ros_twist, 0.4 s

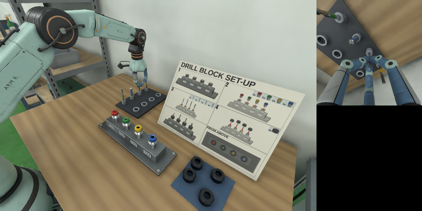R 609 48 80, 0 0 -100, 91 40 0, 2, tips 0 -8 146, 8 5 146, -8 4 146. Base. Camera 107 -513 481, 62 51 -59, 65 -76 1

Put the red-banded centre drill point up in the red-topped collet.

twist: {linear: {x: -0.112, y: -0.058, z: 0.091}, angular: {x: 0.00, y: 0.00, z: 0.00}}
gripper: {position: 0.000}
thumb: {thumb_x: 0.000, thumb_y: 0.000, thumb_z: 0.000}
index: {index_x: 0.000, index_y: 0.000, index_z: 0.000}
middle: {middle_x: 0.000, middle_y: 0.000, middle_z: 0.000}
cmd_vel: {linear: {x: 0.000, y: 0.000}, angular: {z: 0.000}}
